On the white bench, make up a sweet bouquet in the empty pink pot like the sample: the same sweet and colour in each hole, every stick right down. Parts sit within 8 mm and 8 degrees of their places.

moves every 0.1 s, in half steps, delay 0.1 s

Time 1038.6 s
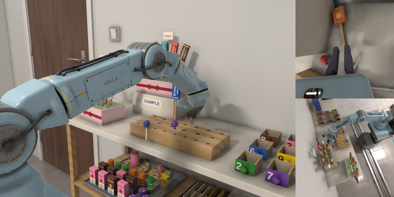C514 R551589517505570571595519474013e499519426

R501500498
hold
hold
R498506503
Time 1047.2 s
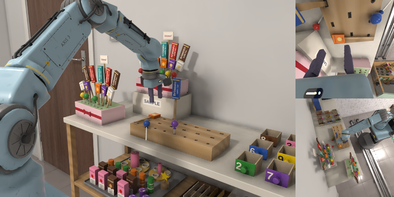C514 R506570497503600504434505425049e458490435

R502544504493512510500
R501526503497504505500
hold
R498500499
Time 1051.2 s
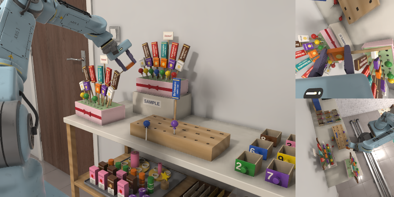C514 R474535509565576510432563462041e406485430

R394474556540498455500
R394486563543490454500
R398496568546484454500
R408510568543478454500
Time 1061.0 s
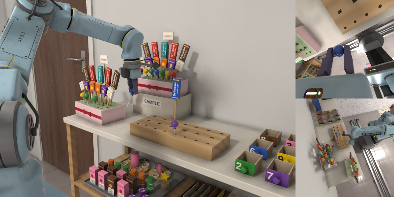C514 R484556488509599507545502411026e413488435

R403482567511542483500
R406486567512540482500
R406490567516540477500
R406494567519538472500
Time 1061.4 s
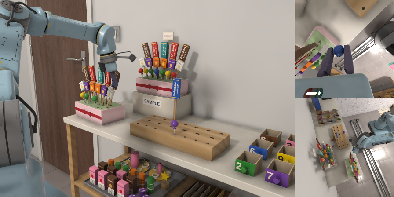C514 R464552502525596510516506401026e396497435

R407498565524536468500
R411500563526534465500
R417506565533530459500
R427514564537528453500
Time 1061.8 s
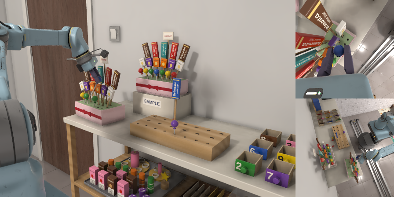C514 R444552516551584516493523403026e381514434

R453526555537522453500
R483538546532516456500
R504546534525510466500
R513548523516506477500
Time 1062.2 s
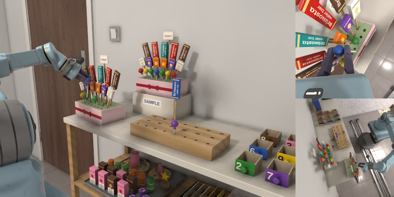C514 R436559528580555525492551414026e376538436

R512532511508504488500
hold
R503500499
hold
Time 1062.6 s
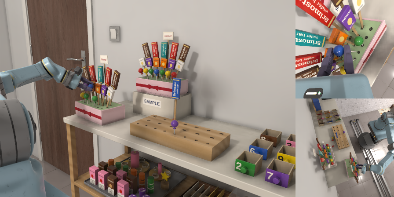C514 R438563530583550525493554416026e377544437

hold
hold
R497500498496500502500
R495502497492500504500
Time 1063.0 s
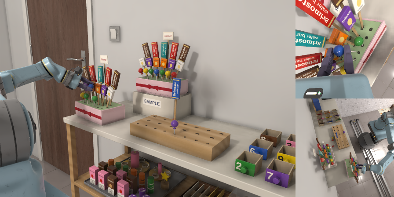C514 R438564530583550525493554416026e377543437

hold
hold
hold
hold
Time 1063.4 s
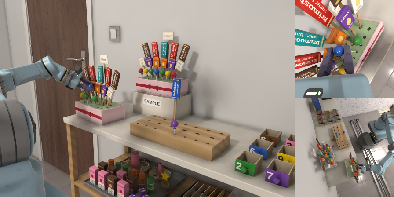C514 R438564529582552523492551414026e378542438

hold
R500502500
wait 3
R498504499
R497508501
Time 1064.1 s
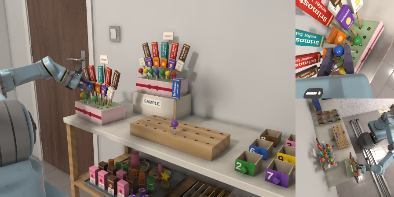C514 R437564529582552523492551414026e377543438

R497512501
R500516500
R500526500
R499536502
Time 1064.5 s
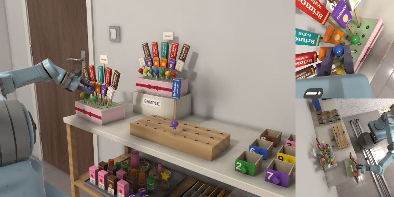C514 R437568529582552523492551414026e377545437

R500538500
R500534500
R498522499
R500512500
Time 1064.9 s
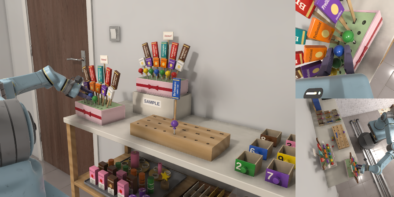C514 R437575529582552523492551414026e377549437

hold
hold
R500500500500500500510
R500500500500500500507
hold
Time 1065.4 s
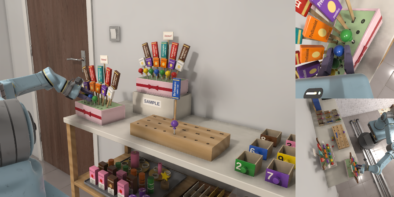C514 R437575529582552523492551414029e377549437

hold
hold
R497500498
R493500493
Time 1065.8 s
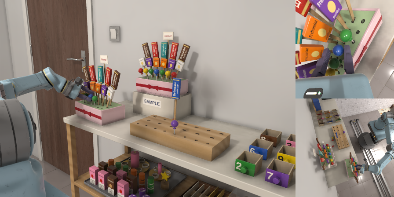C514 R437575529582552523492551414035e377549437

R482492490
R472482491
R463476490
R464472485499500502500
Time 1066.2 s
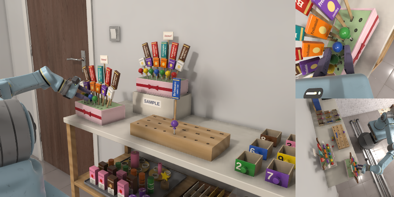C514 R432573527582552523492551414033e373548435

R482454473494504513500
R506434458487510523500
R547434442483516529500
R578450435480520533500
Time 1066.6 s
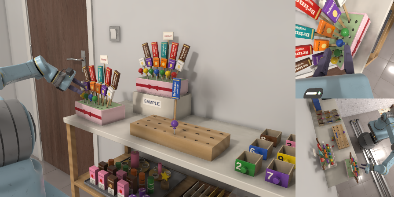C514 R432561518575565514480542411033e372533433

R598458434479522534500
R604460435480520533500
R608464438483518532500
R606468444487516530500
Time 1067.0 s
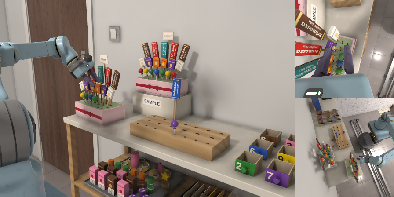C514 R451553506559580496461524411033e384514437

R610468452491514528500
R613468458496512524500
R617468463500512522500
R619470467503510521500
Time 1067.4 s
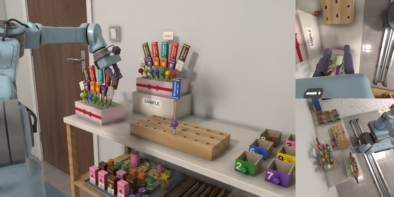C514 R475546496541590486449511415033e404502440

R621472471504510519500
R618474472506508516500
R618478472509508516500
R620484473512508515500
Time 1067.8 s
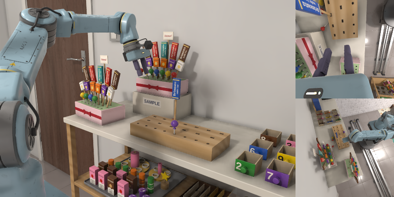C514 R501540489527595487442506419033e429496442

R623492475513508513500
R622502477513508513500
R618522479513508516500
R611546483514508519500
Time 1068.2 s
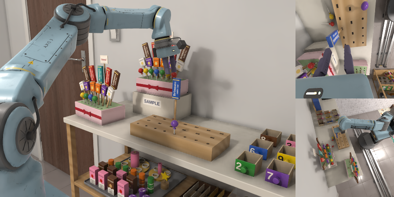C514 R527539484516599495437506423033e456496439

R592574492514506522500
R574596502511506522500
R551612510510506521500
R536622515507504522500
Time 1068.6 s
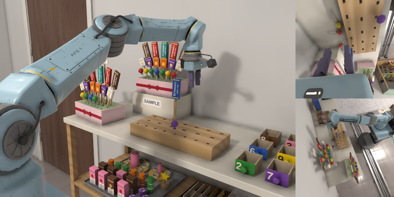C514 R546556483500600504432503427033e480509435

R516612518505504518500
R505596518503502514500
R494578515502502511500
R496558509500502507500
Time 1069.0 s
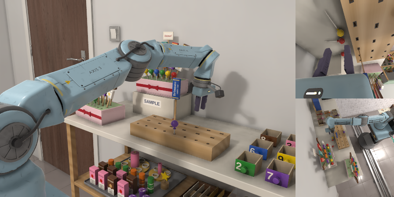C514 R549578486487599507430496428033e491524434

R497530505
R499510502
hold
hold
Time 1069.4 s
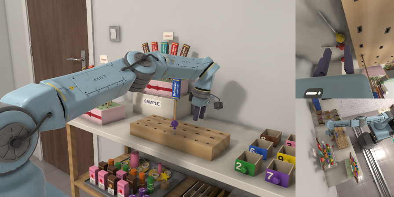C514 R548584487485599507430494429033e492527434

R498506499
R497512498
R496520499
R496528502
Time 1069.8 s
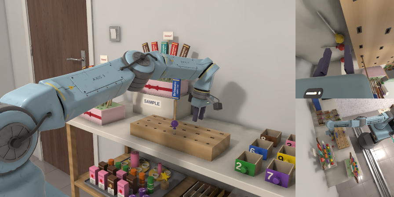C514 R548586487485599507430494429033e490528435

R495536504
R493540503
R493538503
R496528502
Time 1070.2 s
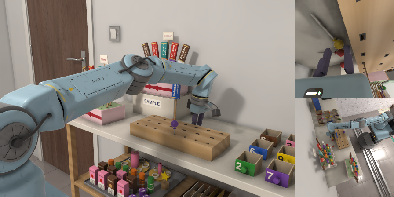C514 R547594488485599507430494429033e489532436

R499516502
R499510502
hold
hold
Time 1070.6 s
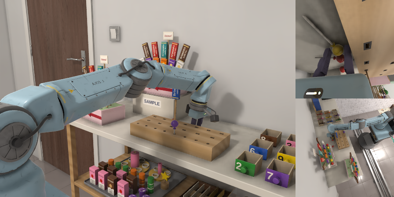C514 R546597488485599507430494429033e489533437

R500500500500500500489
hold
hold
hold
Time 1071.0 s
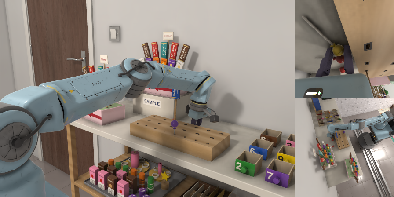C514 R546597488485599507430494429027e489533437

R500500500500500500492
hold
R500498500
R501492498
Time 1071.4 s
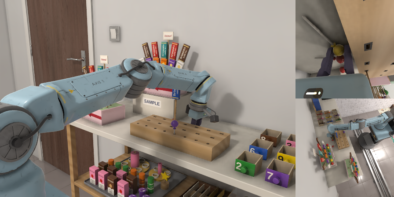C514 R546597488485599507430494429026e489533437

R501484498
R500472500
R500462500
R500454500
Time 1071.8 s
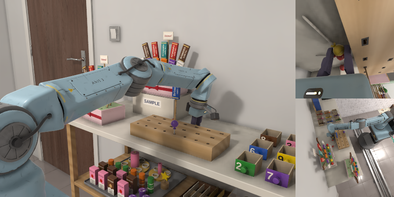C514 R546593488485599507430494429026e489530436

R501454498
R501472498
R500488500
hold
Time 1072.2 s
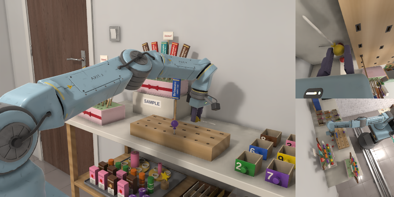C514 R546585488485599507430494429026e489526436

hold
R501472498511502502500
R501446496518508505500e484448499
R485436483526514515500e472430498
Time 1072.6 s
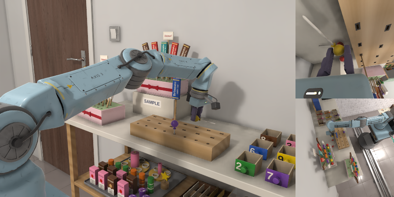C514 R547581488484598512429497430026e487521435

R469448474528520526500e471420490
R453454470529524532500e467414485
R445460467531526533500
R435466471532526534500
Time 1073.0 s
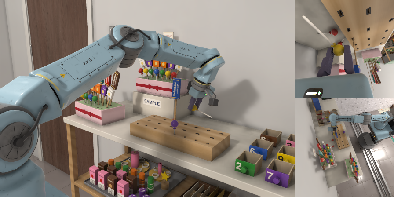C514 R539570482470589535419496441026e480503433

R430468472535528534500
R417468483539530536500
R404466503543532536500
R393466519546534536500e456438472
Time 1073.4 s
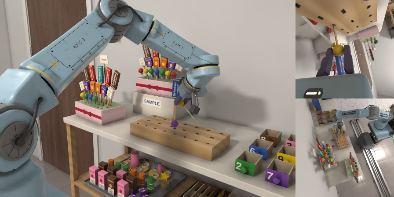C514 R522563478461565565410488458028e473485425

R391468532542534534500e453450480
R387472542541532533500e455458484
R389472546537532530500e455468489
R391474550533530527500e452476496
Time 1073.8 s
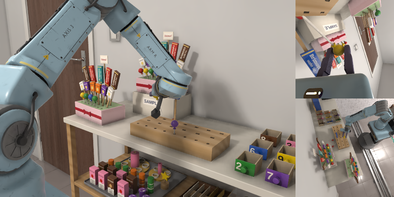C514 R498556486469532590406476476026e462476422

R399476550529528525500e453482502
R403478547526528522500e452488506
R409482545523528520500e450494510
R412484544520528521500e448500513
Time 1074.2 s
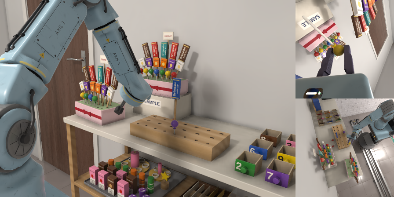C514 R476551496486509599408463490026e452473423

R414488545520528521500e444508518
R420494547518528520500e444516522
R422500551517528521500e442524528
R431510555515528520500
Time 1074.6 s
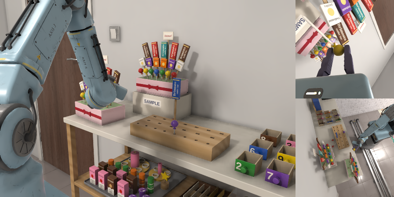C514 R458549506506495600413450503026e439476428

R449528557515526517500
R470540552513522513500
R486542539509514508500
R493532524504508505500
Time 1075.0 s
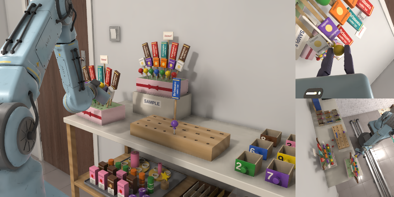C514 R448555517525487596421439512026e433488437

R499516512
R501504503502500501500
hold
hold
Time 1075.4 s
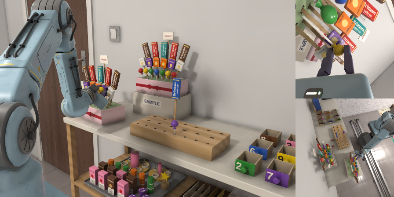C514 R448558519527486595423438513026e432490439

R498506499
R497514501
R495518504
R494518505
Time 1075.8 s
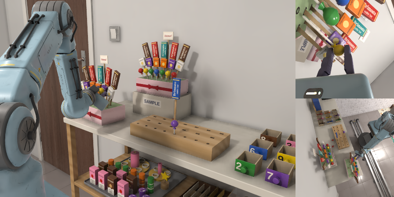C514 R447560520527486595423438513026e432492440

R494524505
R493532507
R492536509
R491532506
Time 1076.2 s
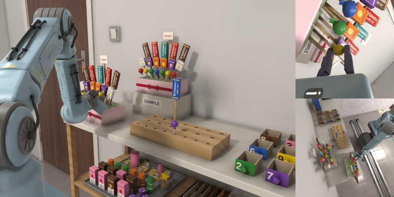C514 R446566521527486595423438513026e432498443

R494522505
R498510503
hold
R500500500
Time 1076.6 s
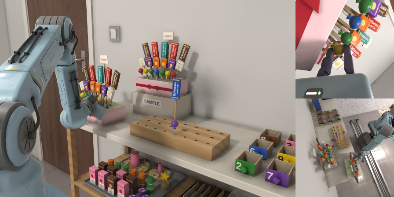C514 R445570522527486595423438513026e431501444

hold
hold
R500500500500500500510
R500500500500500500504
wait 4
R498500492
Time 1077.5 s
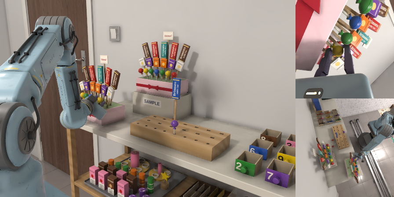C514 R445570522527486595423438513030e431501444

R494502481
R488504468
R486506457
R497500444492504502500
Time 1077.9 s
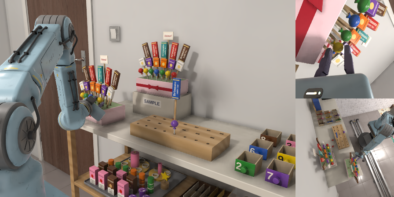C514 R443571517527486595423438513030e431500444

R514488437476510503500
R539484439463518504500
R565494450457522507500
R586504462456524509503
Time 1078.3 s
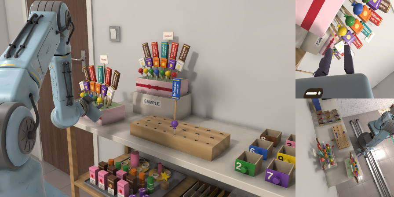C514 R448569504536506593426441532030e432485435

R592506468457522510500
R592508471459518511500
R597508471458516512500
R595510470459512514500
